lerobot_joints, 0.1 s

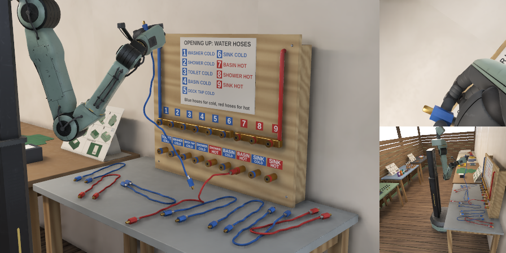R joints 61 8 135 97 -74 45, 444 -149 679, 46 87 16, 83 -49 27, 5, tips 23 37 129, 25 68 129, 8 54 76, -13 52 67. Torso joints 822. Base. Camera -799 -1576 683, 71 68 -20, 69 -72 -1
{"j1.pos": 60.7, "j2.pos": 8.3, "j3.pos": 135.3, "j4.pos": 96.6, "j5.pos": -73.7, "j6.pos": 45.1, "grip.pos": 4, "thumb_x.pos": 23.5, "thumb_y.pos": 37.5, "thumb_z.pos": 129.3, "index_x.pos": 25.2, "index_y.pos": 68.5, "index_z.pos": 128.6, "middle_x.pos": 8.1, "middle_y.pos": 54.2, "middle_z.pos": 75.6, "ring_x.pos": -13.3, "ring_y.pos": 52.2, "ring_z.pos": 67.4, "t1.pos": 821.6, "forward.pos": 0.0, "left.pos": 0.0, "turn_left.pos": 0.0}

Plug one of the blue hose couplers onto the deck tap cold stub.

{"j1.pos": 60.7, "j2.pos": 8.3, "j3.pos": 135.3, "j4.pos": 96.6, "j5.pos": -73.7, "j6.pos": 45.0, "grip.pos": 0, "thumb_x.pos": 27.2, "thumb_y.pos": 62.9, "thumb_z.pos": 114.5, "index_x.pos": 28.4, "index_y.pos": 49.2, "index_z.pos": 118.1, "middle_x.pos": 8.1, "middle_y.pos": 54.2, "middle_z.pos": 75.5, "ring_x.pos": -13.3, "ring_y.pos": 52.3, "ring_z.pos": 67.4, "t1.pos": 821.7, "forward.pos": 0.0, "left.pos": 0.0, "turn_left.pos": 0.0}
